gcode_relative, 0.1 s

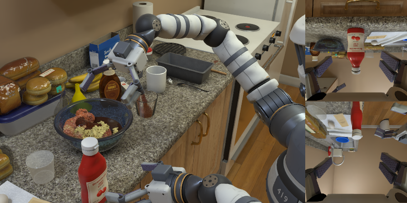R 511 -171 295, 61 62 -50, -71 70 0, 120. L 478 -46 129, 65 -65 -39, 71 70 0, 120. Camera 549 503 685, -20 -83 -52, -97 22 1

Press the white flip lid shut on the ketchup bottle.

M2
